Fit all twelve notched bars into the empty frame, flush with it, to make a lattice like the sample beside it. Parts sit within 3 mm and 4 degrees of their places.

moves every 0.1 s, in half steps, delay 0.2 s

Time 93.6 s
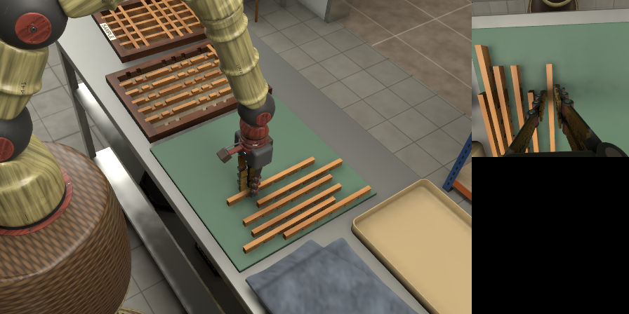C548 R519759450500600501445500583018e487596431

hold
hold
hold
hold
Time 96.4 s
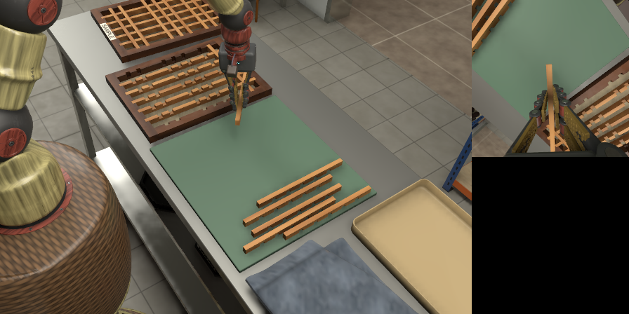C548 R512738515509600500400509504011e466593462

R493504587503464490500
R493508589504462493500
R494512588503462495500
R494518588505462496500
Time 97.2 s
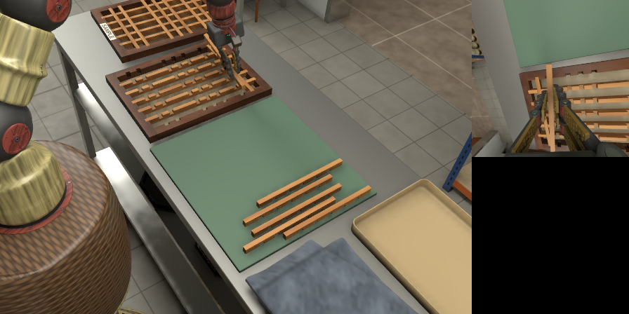C548 R507743553516598510414519452011e461607478

R502540513
R504522500
hold
hold
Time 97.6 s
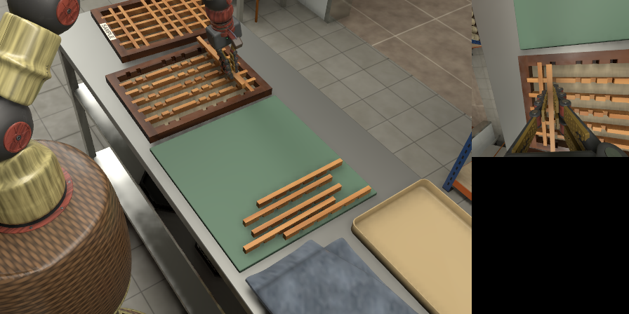C548 R507751559516598512417520447011e462614482

hold
hold
hold
hold
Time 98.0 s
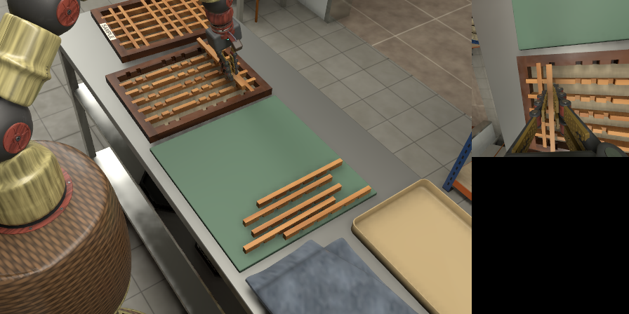C548 R507751559516598513417520448011e462614482

R503514499
R501526498
R501528498
R503518499
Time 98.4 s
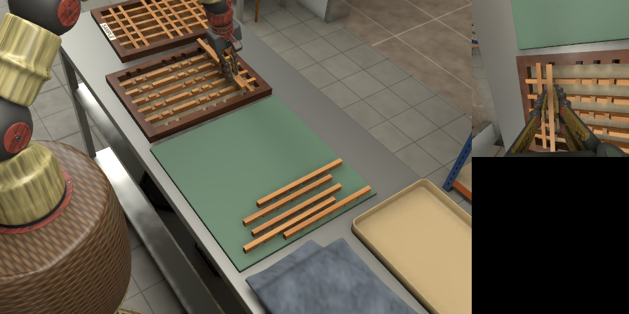C548 R507754559516598512417520448011e462616482

R506510497
R508506493
R506506494498500499500
R501508498496500498500
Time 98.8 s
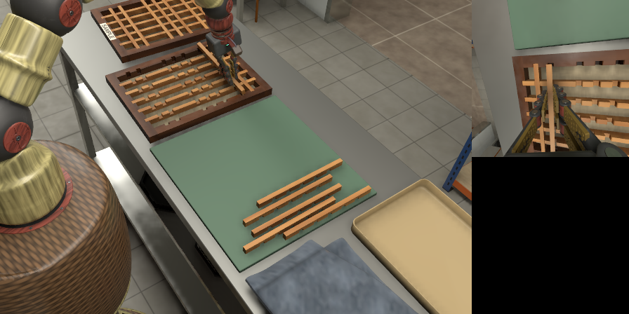C548 R507756558516598512417520448011e463617482

R499508497
R499508497496500503500
R503510499492500511500
R508510502488500519500
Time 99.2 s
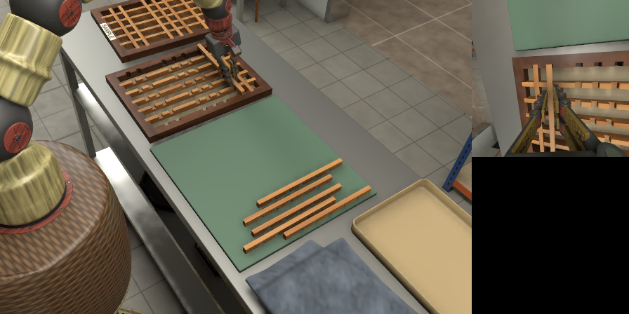C548 R507756558516598510417518447011e462617483

R510512503486500522500
R509512505484500521500
R505510503489500512500
R504508502494500503500
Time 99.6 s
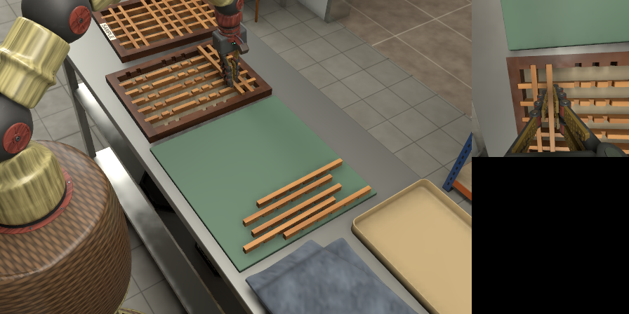C548 R508758559502600500416501446011e467627485

hold
hold
R502506501500500500510
R502506501498500499507
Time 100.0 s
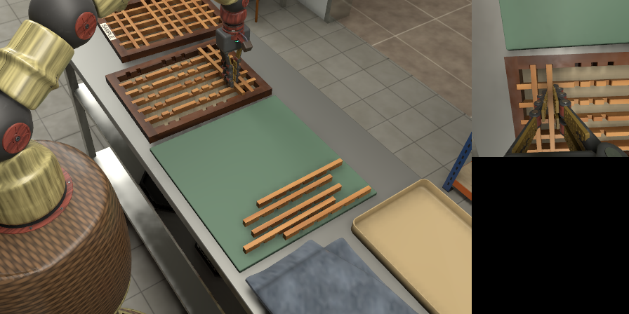C548 R508758559501600497416499446011e468629486

hold
R503506499500500500500
hold
hold
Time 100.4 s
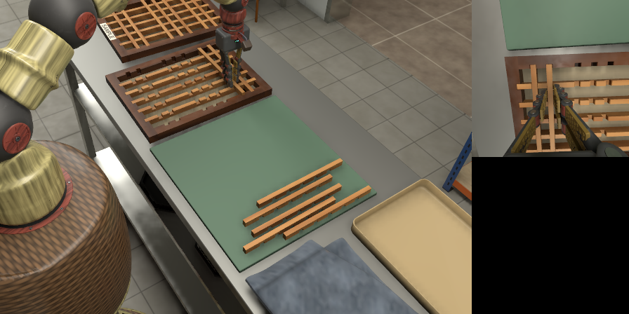C548 R508758559501600497416499446018e468629486

R503504499
R503486499
R505460496
R509434475500508500500
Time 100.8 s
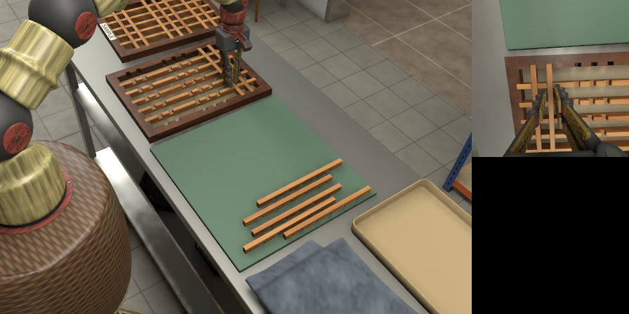C548 R508757559501600497416499446018e467628486

R514428448500516500500
R519442426500526500500
R522466412499534502500
R524486404499538502500
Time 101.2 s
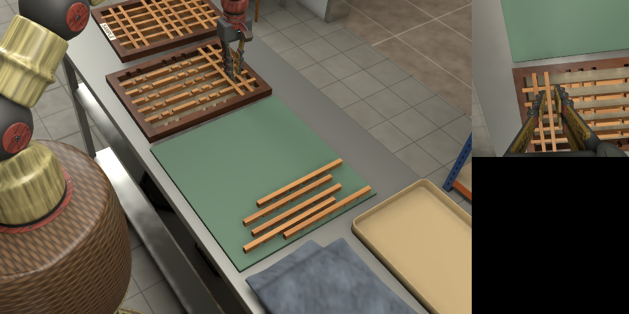C548 R510741546501600497409500459018e467612479

R524496404499538502500
R522500403499538502500
R522502403497538501500
R523502401497538501500
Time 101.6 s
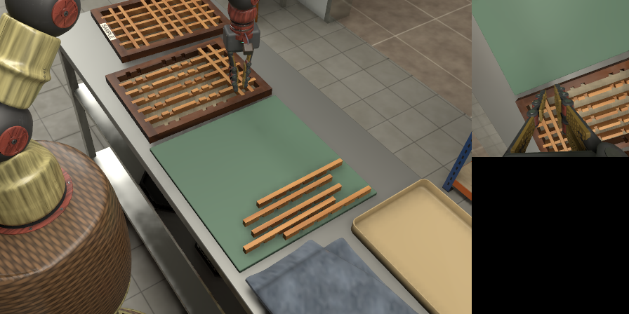C548 R514740525500600498401500487018e471602468

R525504402499538502500
R523504401499538502500
R523504401500538500500
R523504401500538500500
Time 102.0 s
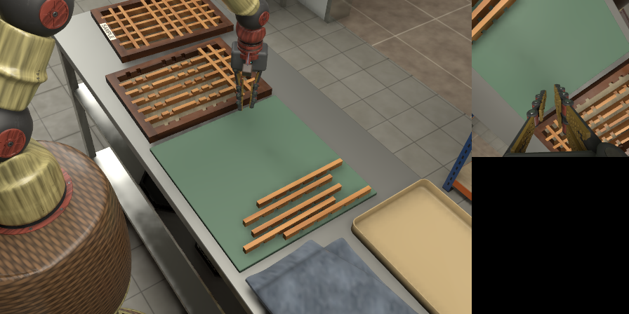C548 R518740506499600498401499512018e474595457

R525504402500538500500
R524504404500538500500
R522504403498538499500
R523504401498538499500
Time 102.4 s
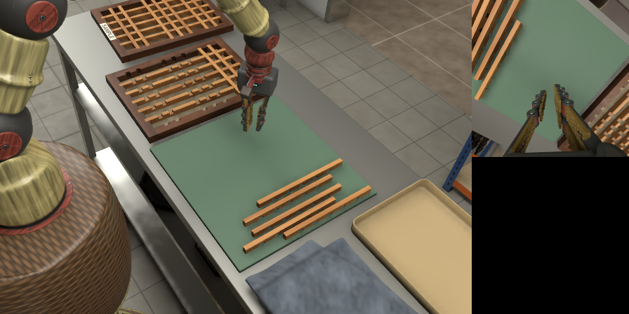C548 R523740482499600500410499543018e478590445

R523506401500538500500
R523506401500538500500
R523508401498536499500
R522512403498536499500
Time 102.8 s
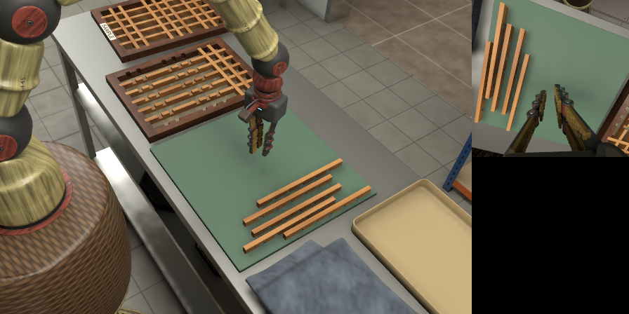C548 R527740463499600501423499564018e481587433

R523516406498536499500
R521524414498528499500
R517534425497518501500
R513536455497508501500
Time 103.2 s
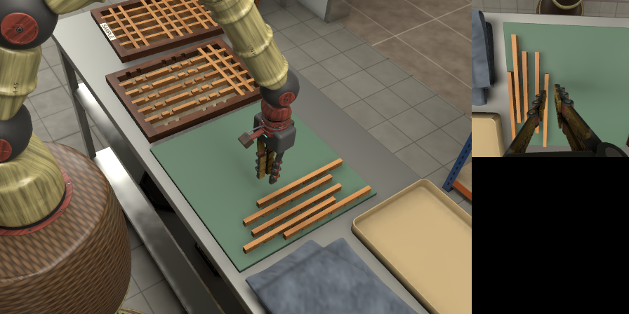C548 R531743441500600501443499582018e485587422

R509532482
R505522496
hold
hold
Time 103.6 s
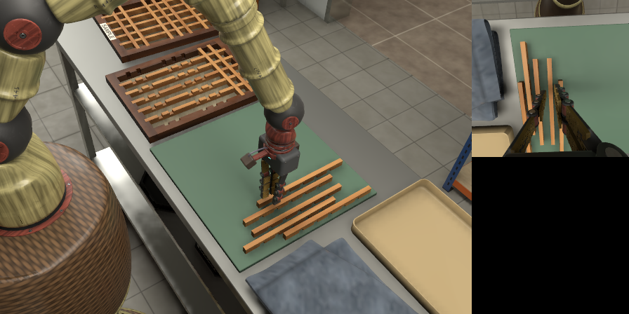C548 R532749436500600500445500583018e489591420

R504502500
hold
hold
hold
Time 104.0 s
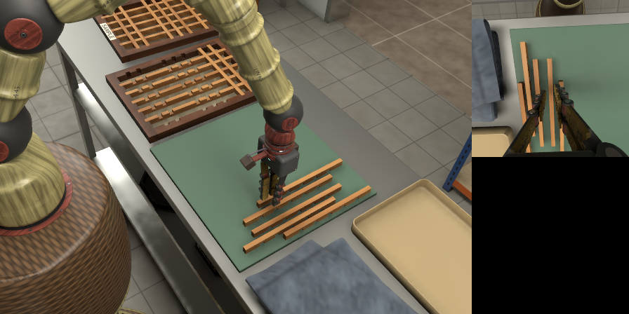C548 R532748436500600500445500583018e488591420

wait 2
R494526494
R488546489
R488546489
R496534495
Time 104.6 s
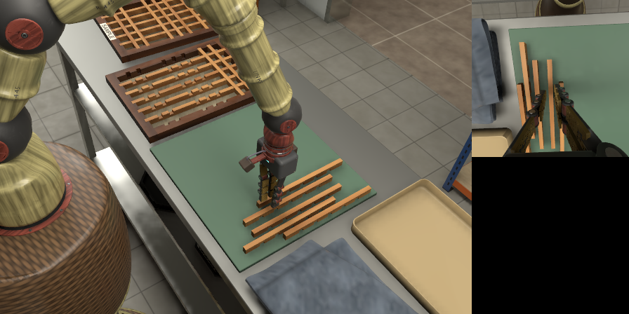C548 R530754435500600500445500583018e490594420

R501526498
R503520499
R504512500
hold
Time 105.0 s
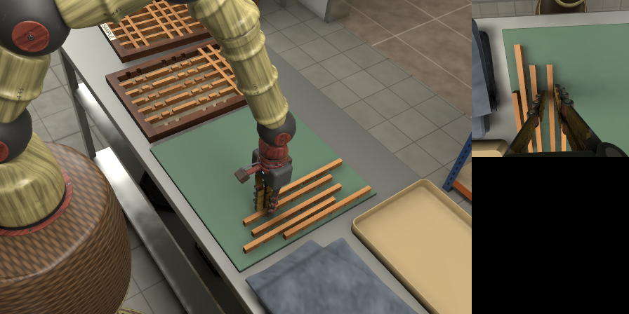C548 R530758434500600500445500583018e492597420

hold
R503504499500500500482
hold
hold
hold
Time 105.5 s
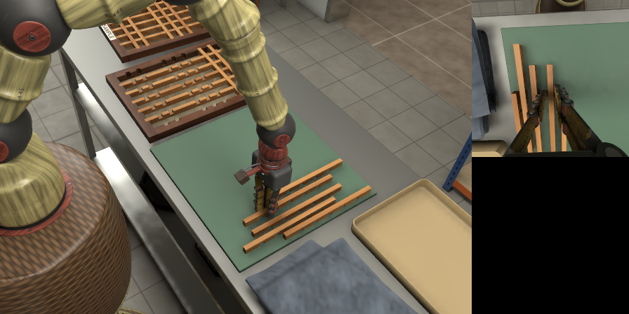C548 R529759434500600500445500583017e492598420

R504504502
hold
hold
hold
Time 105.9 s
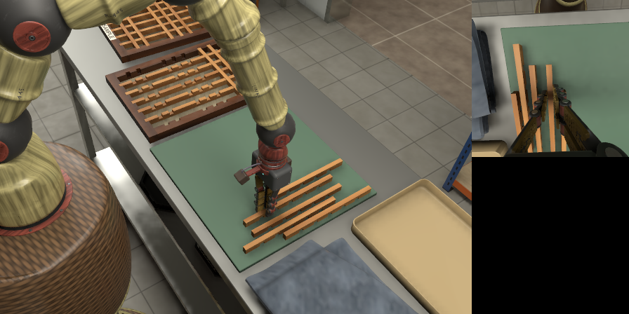C548 R529759435500600500445500583011e492598420

hold
hold
R504480500
R503456504
R498432521500494500500
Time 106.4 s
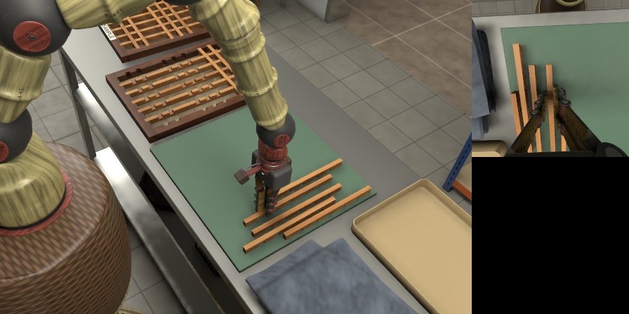C548 R529757435500600500445500583011e491596420

R490426544499484502500
R486438569499472502500
R478462588499464502500
R478480597502462501500
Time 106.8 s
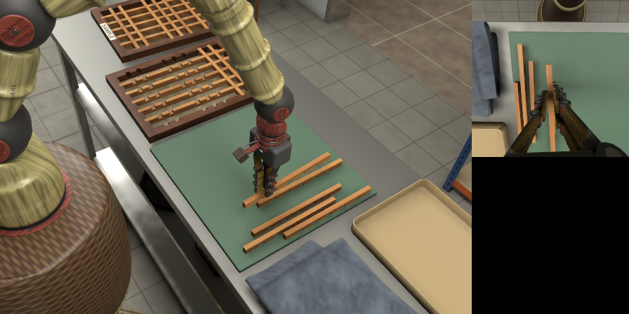C548 R527742443500600500436501576011e482586423

R477490599502462501500
R475498598502460501500
R473502599502460501500
R473504599500462500500
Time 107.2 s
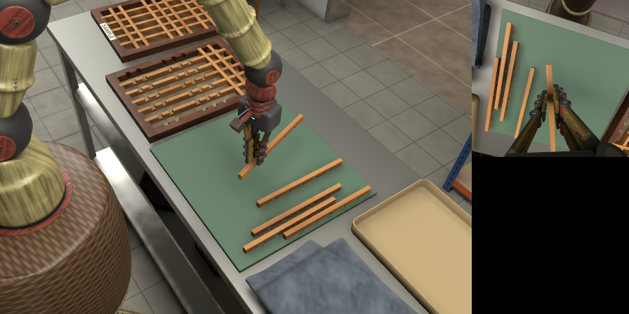C548 R520738467501600499414501552011e476584434

R474504600501462498500
R474504600502462496500
R474504600500462496500
R474504597499462493500
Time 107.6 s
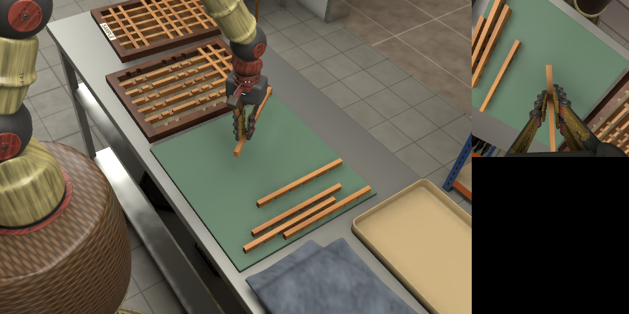C548 R513738488503600499403503525011e471586446

R474502597502462492500
R473504594502462492500
R475504593503464490500
R475504593503464490500
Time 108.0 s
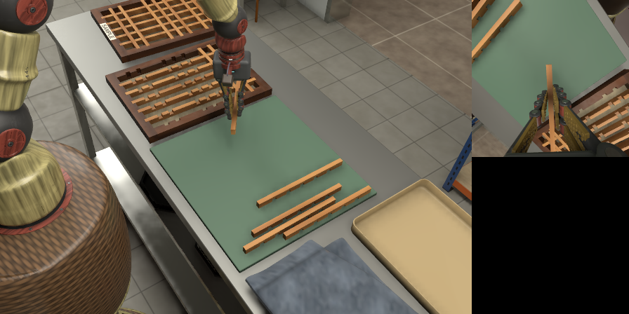C548 R507739506508600500400508500011e465589456

R474504595505462491500
R473506594504462493500
R474508595504462493500
R475518593505464496500
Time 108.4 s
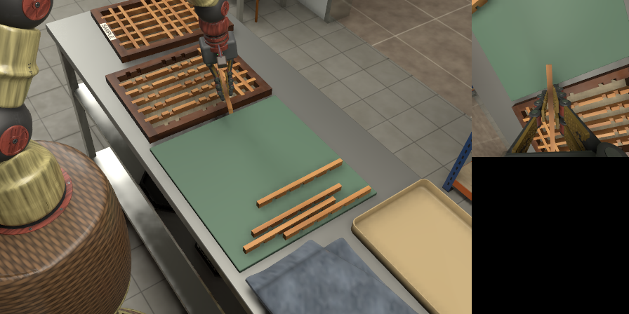C548 R501739527515599505405515473011e459592465

R477526590505464496500
R481538578504472497500
R483548561503484499500
R493548535503492499500
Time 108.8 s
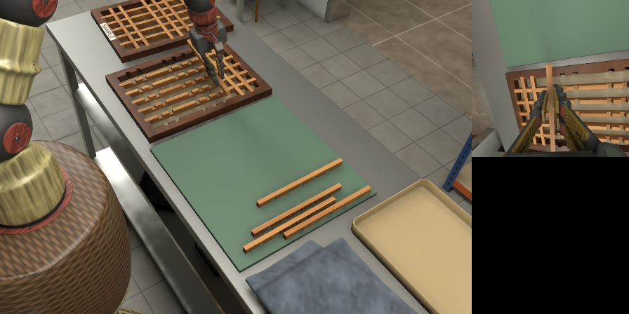C548 R495745548516598511416519449011e455600475

R501538512
R505522498
hold
hold
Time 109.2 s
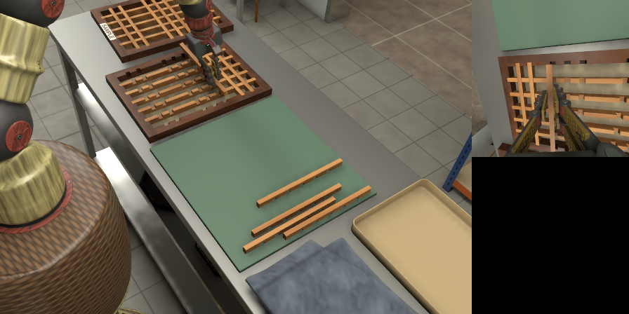C548 R494751551516598512417520448011e455606479

hold
hold
hold
hold
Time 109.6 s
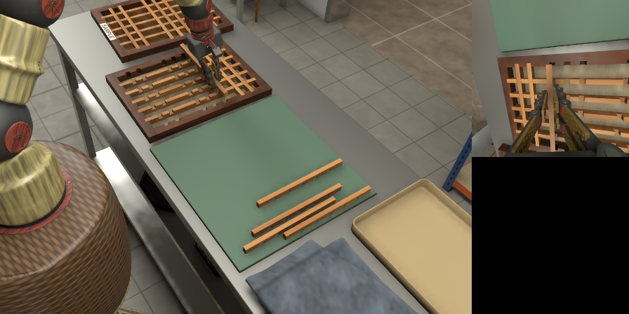C548 R494751550516598512417520448011e455606479

R503504499
hold
R503508499
R504518497499500502500
R504524497
R503522499
R503512499
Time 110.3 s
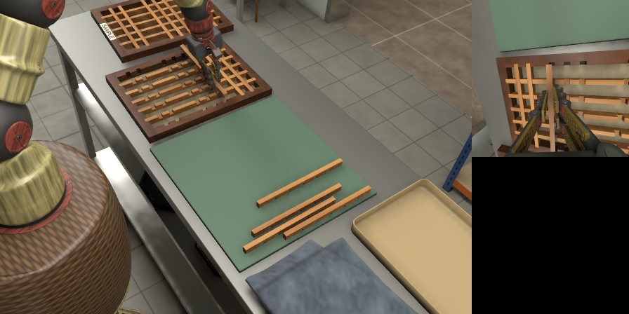C548 R494753550516598512417520448011e456608480

R505506496
R507504495500500500500
R506504497498500499500
R503506499496500498500
